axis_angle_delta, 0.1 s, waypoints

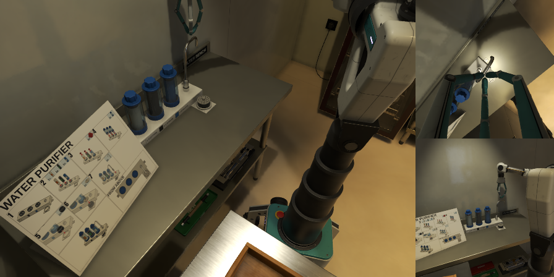R 586 -380 288, 0 0 -100, -98 19 0, 5, tips 0 -9 199, 8 5 199, -7 4 199. Base. Camera 270 683 884, 15 -65 -74, -97 -23 0

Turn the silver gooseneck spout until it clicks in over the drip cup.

position: 0.0 0.0 -2.0; rotation: 0.04 0.03 -1.00 2.7; gripper: 0.5; thumb: 0.0 0.0 0.0; index: 0.0 0.0 -0.1; middle: 0.0 0.0 0.0
base: 0.0 0.0 0.0
